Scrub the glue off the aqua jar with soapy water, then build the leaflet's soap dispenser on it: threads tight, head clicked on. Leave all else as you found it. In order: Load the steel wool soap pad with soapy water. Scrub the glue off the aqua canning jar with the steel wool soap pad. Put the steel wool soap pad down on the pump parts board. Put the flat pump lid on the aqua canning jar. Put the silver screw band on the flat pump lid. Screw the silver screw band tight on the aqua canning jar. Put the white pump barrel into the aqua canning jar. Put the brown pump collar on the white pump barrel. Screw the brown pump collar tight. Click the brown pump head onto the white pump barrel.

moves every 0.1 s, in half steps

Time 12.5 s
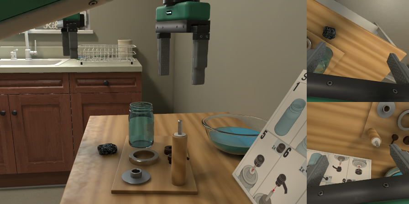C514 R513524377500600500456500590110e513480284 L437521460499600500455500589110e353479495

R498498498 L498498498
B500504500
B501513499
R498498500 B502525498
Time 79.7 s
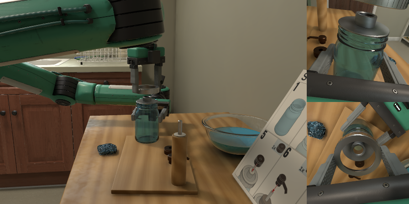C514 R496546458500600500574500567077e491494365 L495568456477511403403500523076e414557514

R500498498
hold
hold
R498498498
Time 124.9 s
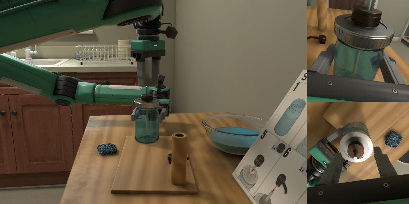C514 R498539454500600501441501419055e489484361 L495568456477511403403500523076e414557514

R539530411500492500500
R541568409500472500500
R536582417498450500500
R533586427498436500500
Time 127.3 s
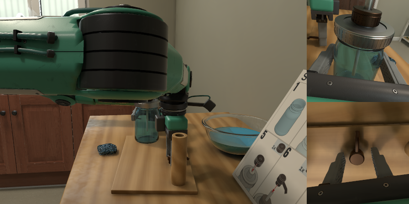C514 R514585417500600500514500401046e492509329 L495568456477511403403500523076e414557514

R498498500500500498460
R498498500500500498460
R498498500500500500462
hold
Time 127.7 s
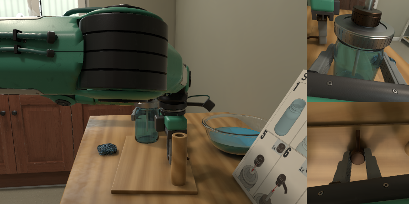C514 R514585417500600500515500401023e492509329 L495568456477511403403500523076e414557514

R498494500
R498478500
R498456500500498500500
R496424504500492500500
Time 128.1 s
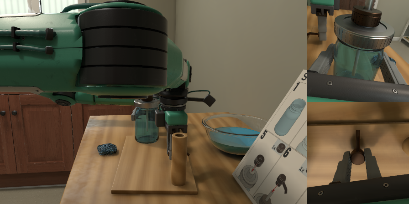C514 R514580417500600501515500401023e491507328 L495568456477511403403500523076e414557514

R493398509498484500500
R487384519498474500500e497444516
R478384532498466500500
R472390548500464500500
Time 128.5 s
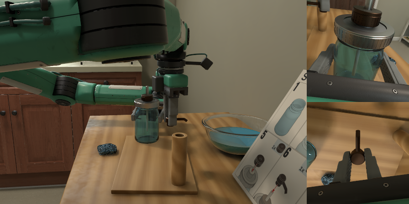C514 R511557421500600500533500406023e491496331 L495568456477511403403500523076e414557514

R463400563500464500500
R454418578500464500500
R449438590500464500500
R445460596500470500500
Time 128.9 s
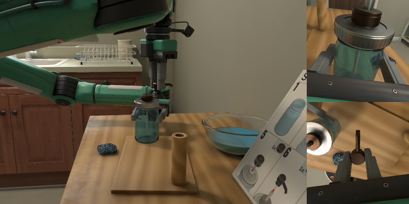C514 R503539438500600500558500418023e491488346 L495568456477511403403500523076e414557514

R447476592500476500500
R461490567500486500500
R475498540
R487500517
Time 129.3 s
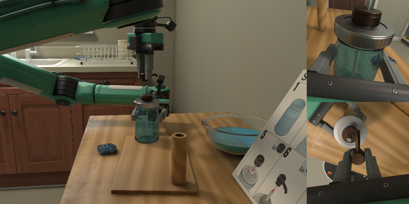C514 R494536453500600499566500425023e489486361 L495568456477511403403500523076e414557514

hold
hold
R500500500
R503504508
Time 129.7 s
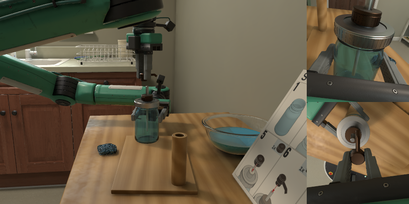C514 R494536454500600500566500425023e489486361 L495568456477511403403500523076e414557514

R505508516
R505514518
R505518516
R503518508
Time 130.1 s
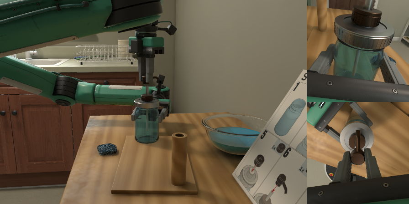C514 R495539458500600500566500425023e489488365 L495568456477511403403500523076e414557514

R500516502
R498514498
R496516498
R498520498500500500500
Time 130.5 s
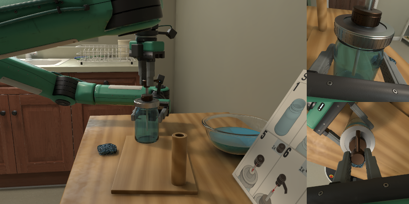C514 R496542458500600500566500425023e490489365 L494568456477512403403500523076e414557514

R498522498
R498524498e500506506
R498522498e500504504
R496518498e502512504
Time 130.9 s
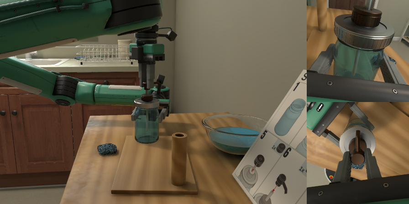C514 R496544458501600501566500425023e489489365 L495568456477511403403500523076e414557514

Re502514504
hold
hold
R498514498
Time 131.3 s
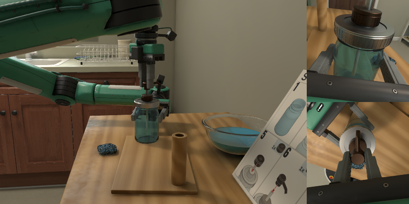C514 R496544458501600501566500425023e490489365 L494568456477511403403500523076e414557514

R498510498
R496504498
R496500498
R496496498
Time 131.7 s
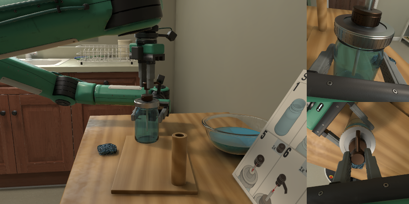C514 R496544458500600500566500425023e489489365 L495568456477511403403500523076e414557514

R496492498
hold
hold
R498498498 L498496498
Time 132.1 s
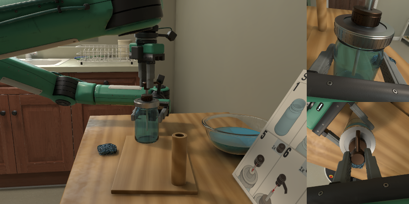C514 R496543458500600500566500425023e489489365 L494568456477512403403500523076e414557514

hold
hold
hold
R498498498500500500540 L498498498500500500534
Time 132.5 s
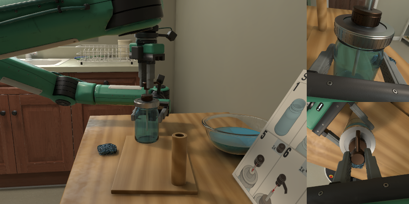C514 R496543458500600500566500425023e489489365 L494568456477512403403500523076e414557514

R498498498500500500540
R498498500500500500536
hold
hold
